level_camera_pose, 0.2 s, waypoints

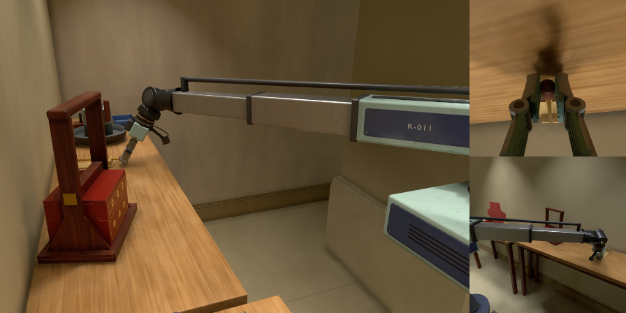R -369 412 1194, -50 86 -7, 13 0 -99, 15. Camera 440, 0 32 95, 100 -1 0
R408603549450586493513500401015

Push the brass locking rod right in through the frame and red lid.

R408603549450586493513500401000
